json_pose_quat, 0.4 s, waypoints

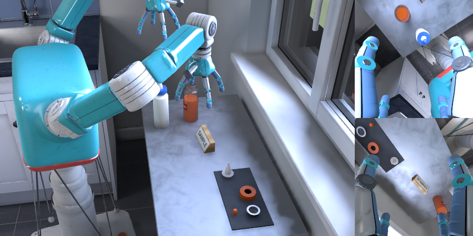R 439 -312 321, 0 0 -100, 0 100 0, 126, tips 0 -73 123, 72 0 123, 0 72 123, -72 0 123. L 417 37 397, 0 0 -100, 0 -100 0, 126, tips 0 73 123, 73 0 123, 0 -73 123, -73 0 123. Base. Camera 35 -1300 968, 26 78 -57, 94 -33 -2
{"right": {"position": [0.439, -0.312, 0.321], "rotation": [0.001, 0.000, -1.000, 0.000], "gripper": 0.126, "thumb": [0.000, -0.073, 0.123], "index": [0.072, 0.000, 0.123], "middle": [0.000, 0.072, 0.123], "ring": [-0.072, 0.000, 0.123]}, "left": {"position": [0.417, 0.037, 0.397], "rotation": [0.000, -1.000, 0.000, 0.000], "gripper": 0.126, "thumb": [0.000, 0.073, 0.123], "index": [0.073, 0.000, 0.123], "middle": [0.000, -0.073, 0.123], "ring": [-0.073, 0.000, 0.123]}, "base": [0.000, 0.000, 0.000]}

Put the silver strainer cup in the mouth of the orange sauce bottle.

{"right": {"position": [0.441, -0.317, 0.317], "rotation": [0.001, 0.004, -1.000, 0.000], "gripper": 0.111, "thumb": [0.000, -0.061, 0.123], "index": [0.060, 0.000, 0.123], "middle": [0.000, 0.060, 0.123], "ring": [-0.060, 0.000, 0.123]}, "left": {"position": [0.423, 0.035, 0.389], "rotation": [-0.015, -1.000, -0.022, -0.011]}, "base": [-0.001, 0.000, 0.000]}
